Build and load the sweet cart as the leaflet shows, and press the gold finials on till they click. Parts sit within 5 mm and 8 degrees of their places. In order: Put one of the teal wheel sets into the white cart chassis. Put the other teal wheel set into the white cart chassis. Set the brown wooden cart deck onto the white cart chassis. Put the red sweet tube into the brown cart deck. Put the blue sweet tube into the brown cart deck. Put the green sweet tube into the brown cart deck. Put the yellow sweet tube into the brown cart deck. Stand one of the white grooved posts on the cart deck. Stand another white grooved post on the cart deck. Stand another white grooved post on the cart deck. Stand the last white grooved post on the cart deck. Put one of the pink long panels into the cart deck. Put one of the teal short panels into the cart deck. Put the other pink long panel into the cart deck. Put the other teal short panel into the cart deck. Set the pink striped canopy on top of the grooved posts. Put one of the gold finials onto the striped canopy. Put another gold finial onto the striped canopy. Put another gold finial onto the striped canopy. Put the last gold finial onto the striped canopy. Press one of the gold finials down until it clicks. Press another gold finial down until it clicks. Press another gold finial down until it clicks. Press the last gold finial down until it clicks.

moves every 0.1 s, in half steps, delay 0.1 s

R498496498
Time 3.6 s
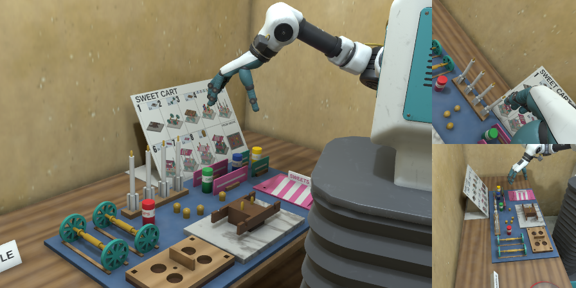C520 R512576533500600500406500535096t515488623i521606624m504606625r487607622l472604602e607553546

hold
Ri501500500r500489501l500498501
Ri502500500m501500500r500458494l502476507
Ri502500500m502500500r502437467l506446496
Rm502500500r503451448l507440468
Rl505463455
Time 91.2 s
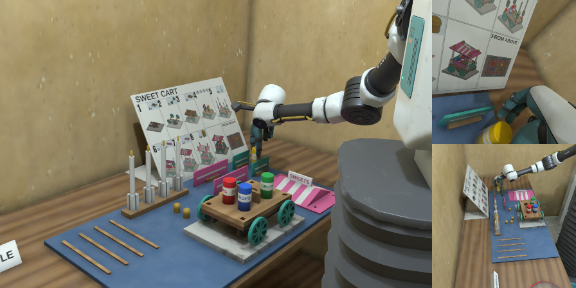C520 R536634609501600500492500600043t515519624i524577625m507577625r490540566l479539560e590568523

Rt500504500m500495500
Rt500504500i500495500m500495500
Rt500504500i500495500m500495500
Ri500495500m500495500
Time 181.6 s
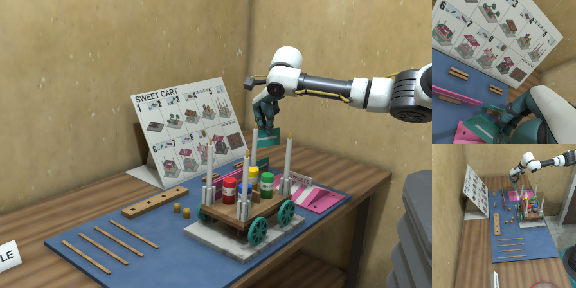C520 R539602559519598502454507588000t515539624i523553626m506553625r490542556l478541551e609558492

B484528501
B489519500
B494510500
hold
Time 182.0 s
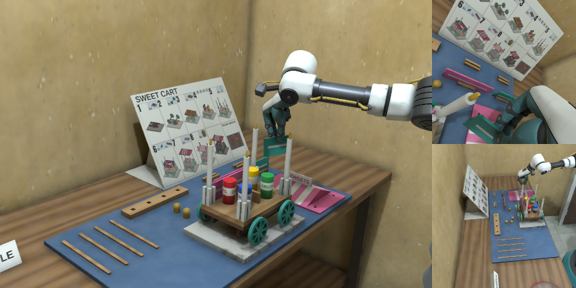C520 R544602546519598502453507588000t515539624i523553626m506553625r490542556l478541551e614558479

hold
hold
hold
hold
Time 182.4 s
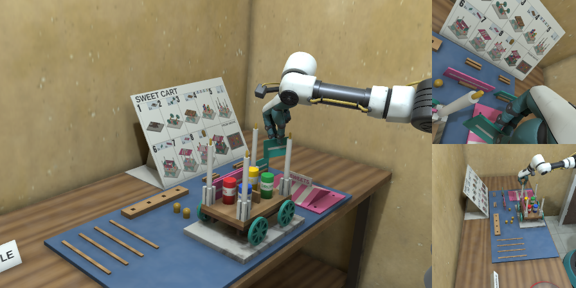C520 R544603546519598501453508588000t515539624i523553626m506553625r490542556l478541551e614558478

hold
hold
hold
hold
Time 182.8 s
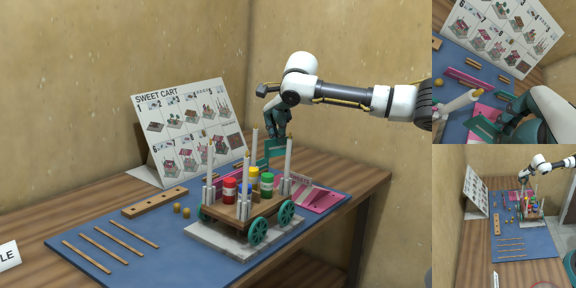C520 R544602545519598502453507588000t515539624i523553626m506553625r490542556l478541551e615558478

hold
R499498496500502500500
R499498494498514500500
R499498492494528497500
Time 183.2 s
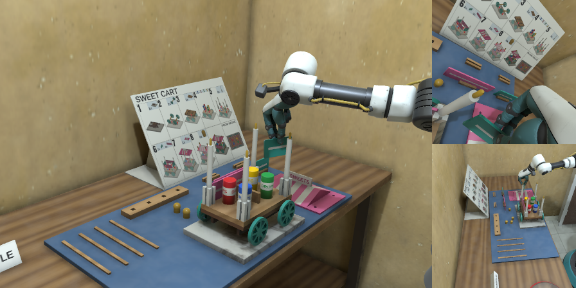C520 R544602545519598501454507588000t515539624i523553626m506553625r490542556l478541551e615558478

R498498491492538497500
R498498491492540497500
R499500492494538499500
R501500492494538499500
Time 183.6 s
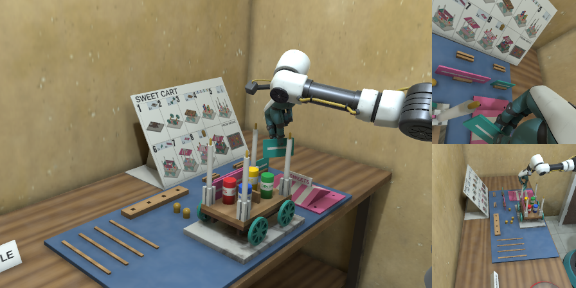C520 R544602544519598493474512596000t515539624i523553626m506553625r490542556l478541551e606561475

R502500490492538499500
R500498488492538499500
R498500487492538499500
R500502488494538499500
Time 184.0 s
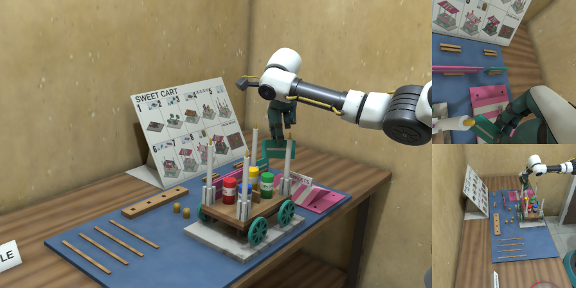C520 R545603542517597483500517599000t515539624i523553626m506553625r490542556l478541551e598562473

R499502486494538501500
R501502486494538501500
R499500484494538501500
R499502482494538501500
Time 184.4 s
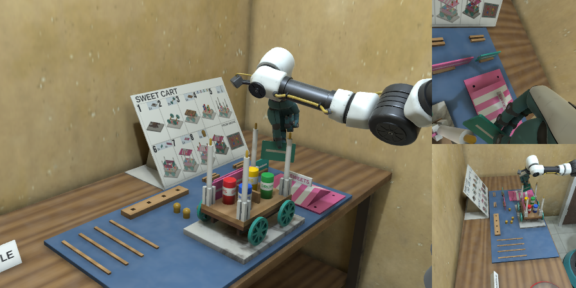C520 R544603540511596475525522594000t515539624i523553626m506553625r490542556l478541551e591561471

R500502480493538503500
R500504480493538503500
R498502477493538503500
R498500475493536503500
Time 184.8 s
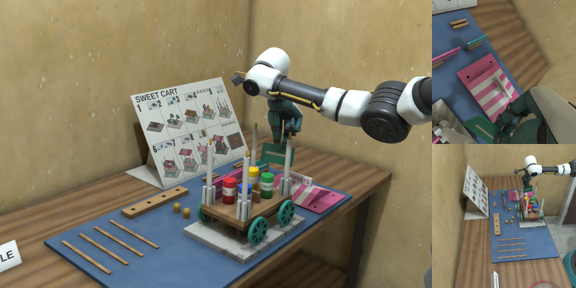C520 R544604536502595469548526583000t515539624i523553626m506553625r490542556l478541551e587560470

R499498482496524501500
hold
R499498496500502500500
hold
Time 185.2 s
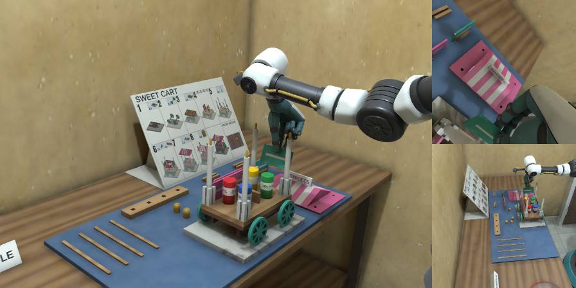C520 R544605533495594466562530573000t515539624i523553626m506553625r490542556l478541551e585559470

hold
R490498486
R480500474502502502500
R479504472
R486504479
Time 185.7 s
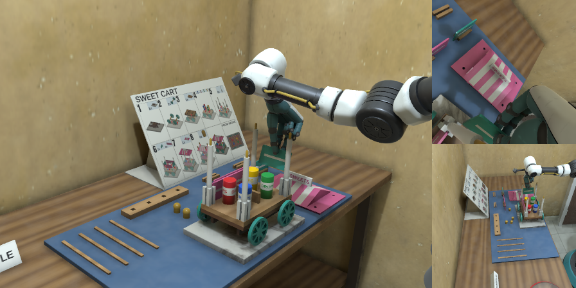C520 R542605532494594467562530573000t515539624i523553626m506553625r490542556l478541551e585560469

R494504491
R497504495
R498506498
R500506498
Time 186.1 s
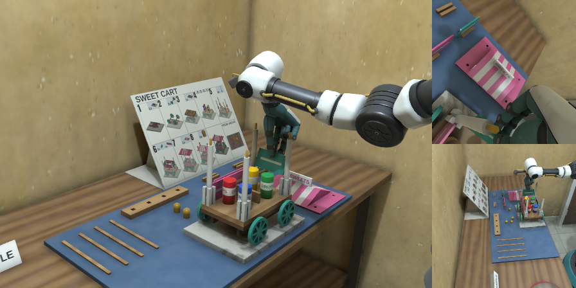C520 R540607529493594467562530573000t515539624i523553626m506553625r490542556l478541551e584561468

R502504498
R505502497500500498500
R501498494510500490500
R494496489519500483500
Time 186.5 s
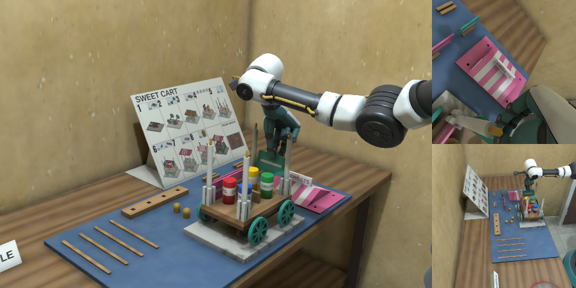C520 R540608530493594467562530573000t515539624i523553626m506553625r490542556l478541551e584562468

R487498483524500478500
R485500483524500480500
R486504485522500482500
R490504486519500485500
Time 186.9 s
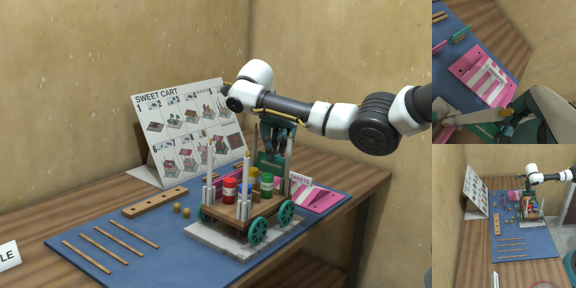C520 R539608528505598481565511575000t515539624i523553626m506553625r490542556l478541551e579564462

R494502489512500490500
hold
R498498498
hold
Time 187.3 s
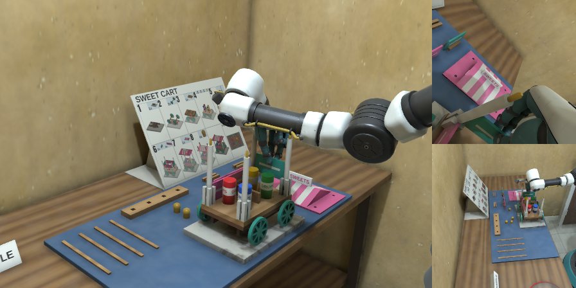C520 R538609527513599489565500576000t515539624i523553626m506553625r490542556l478541551e576566458

hold
R498514498498502498500
R500530498499502494500
R499536496499502494500
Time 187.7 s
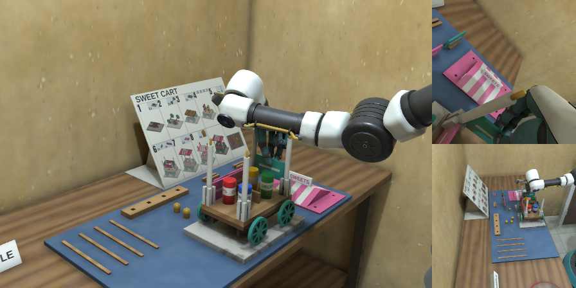C520 R538611527513598489566500575000t515539624i523553626m506553625r490542556l478541551e575566458

R499532496
R500522498
R501518496t501513495i499493497m500495498
Rt500504498i500497499m500498499
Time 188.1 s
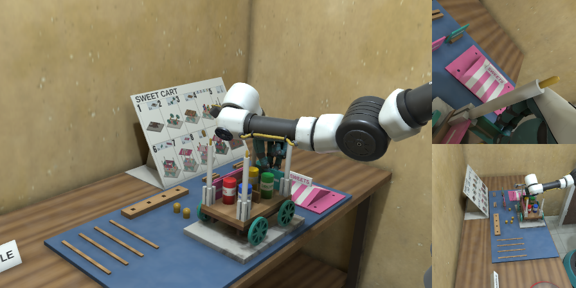C520 R538617527515598488566499575000t515539624i523553626m506553625r490542556l478541551e572565456

Rt500499500i500501500m500501500
Rt500497500i500503500m500503500
Rt500496500i500505500m500505500
Rt500494500i499508500m500506500r500500503l500500503
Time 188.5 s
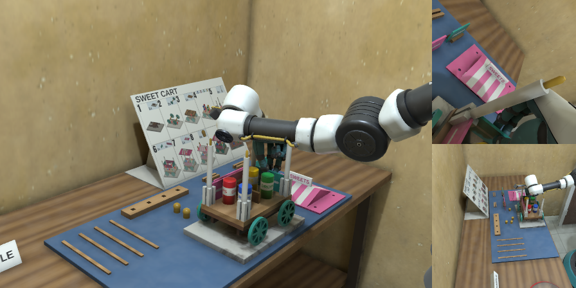C520 R538618527515598488566499575004t515536624i524555626m506555625r490542556l478541551e572565456

Rt500497500i500506500r500499504l500499503
Ri500503500r500498507l501498506
Rl500498504
Rr500500503l500500503
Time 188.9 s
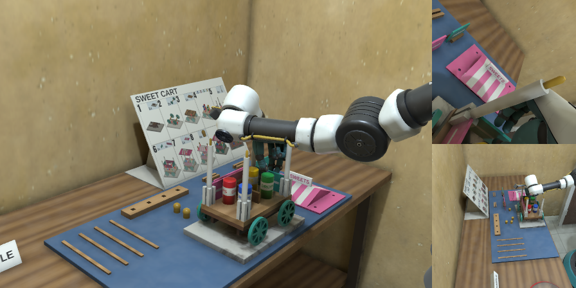C520 R538618527515598488566499575014t515532624i524561626m506561625r490541562l479540556e572565456

Rr500500502l500500502
Rr500500502
hold
Rr500500501l501500501
R500488498
R500472498
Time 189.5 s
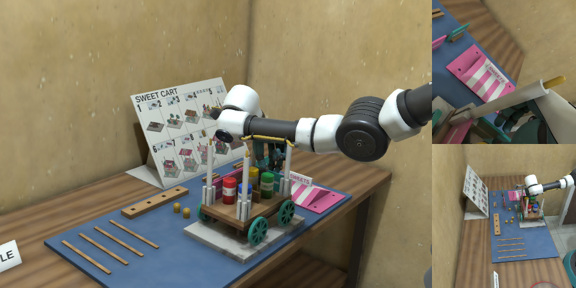C520 R538618527515598488566499575014t515532624i524561626m506561625r490541566l479539559e572565456

R500456498
R501450496
R502446498500498500500
R501448504500494500500
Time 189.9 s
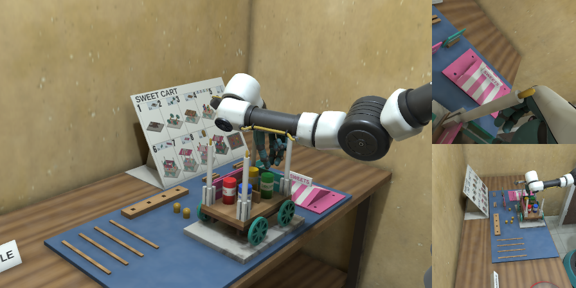C520 R538610527515598488566499575014t515532624i524561626m506561625r490541566l479539559e573565457

R503446515502486502500t500495500i500505500m500506500
R504442525505476505500
R505436529506468509500m500504500
R498434524504464509500
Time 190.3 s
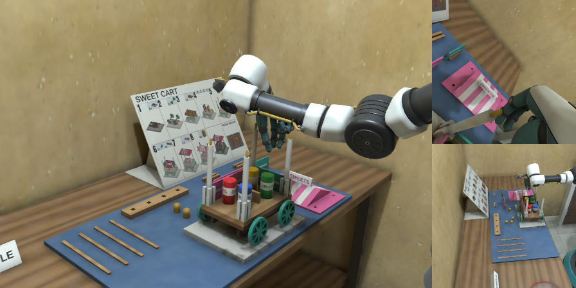C520 R539600531514599492557498582022t515528624i524565626m506566625r490541566l479539559e578565461

R490432510504462509500
R479434494504462509500
R473436479504462511500
R469440470502464511500
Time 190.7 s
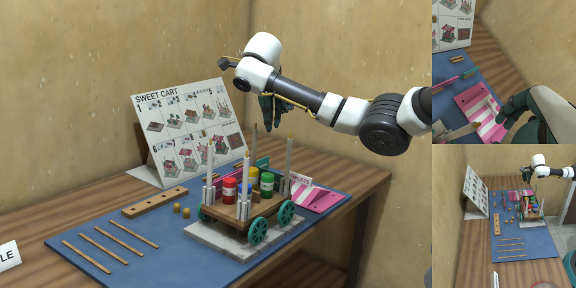C520 R536587533509600498534499594024t515528624i524566626m506566625r490541566l479539559e586565466

R475454471501472508500
R485476483
R495492493500496502500
hold
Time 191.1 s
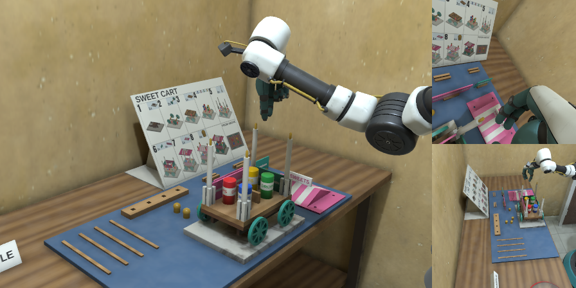C520 R533580529504600500519499598024t515528624i524566626m506566625r490541566l479539559e590565467

hold
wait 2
R496500499
hold
R496500499
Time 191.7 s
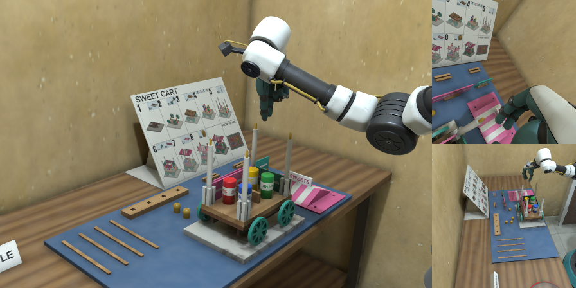C520 R532580529504600500519500598024t515528624i524566626m506566625r490541566l479539559e590565467

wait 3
B500499500
B498497502
B496495504
B494492507
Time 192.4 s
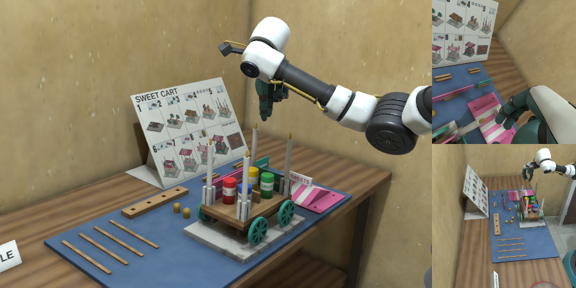C520 R532580529504600500519499598024t515528624i524566626m506566625r490541566l479539559e590565468

B491488509
B489484511
B487481513
B486479515
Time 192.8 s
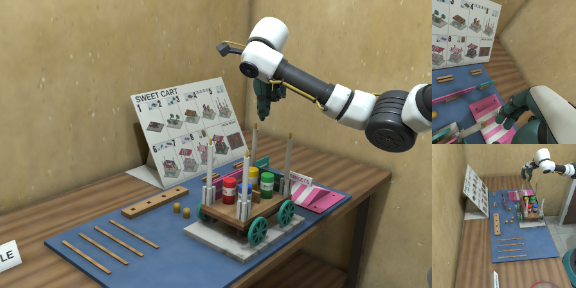C520 R531580531504600500516499599024t515528624i524566626m506566625r490541566l479539559e591565471

B484477517
B483475519
B481473521
B480471522
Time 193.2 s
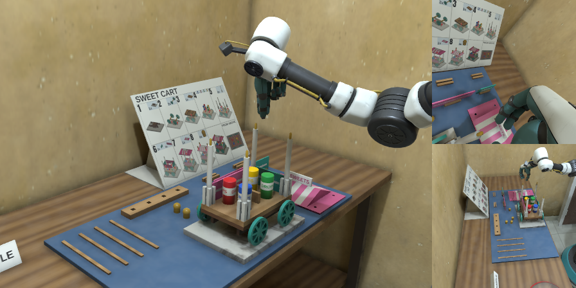C520 R532580535504600500512500599024t515528624i524566626m506566625r490541566l479539559e594565478

B478468524
B477466525
B476466526
B476465526
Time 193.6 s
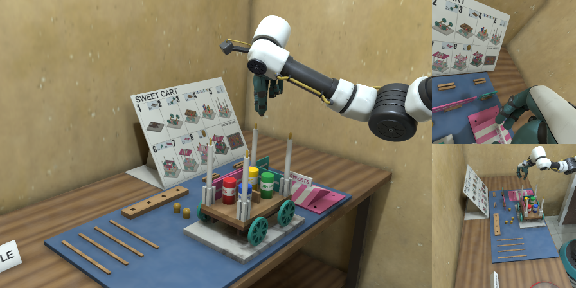C520 R531580541504600500505500600024t515528624i524566626m506566625r490541566l479539559e597565488

B475464527
B475463528
B475462529
B474462529
